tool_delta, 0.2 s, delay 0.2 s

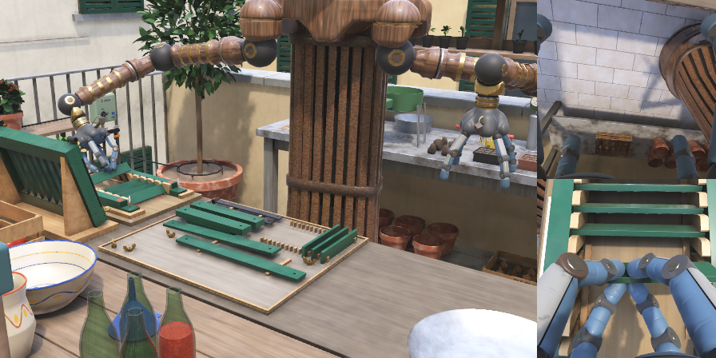R -579 638 2075, 54 77 -35, -84 47 -28, 13, tips 0 -16 177, 15 -1 178, -2 16 178, -16 2 178. L 591 484 1584, 0 100 0, -95 0 -31, 195, tips 0 110 179, 110 0 179, 0 -110 179, -110 0 179. Base. Camera 728, 0 31 95, 100 -1 0

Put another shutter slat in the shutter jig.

R502502512497503500488t500506497i493506496m507492496r506493497 L500500500500500500500 B500500500
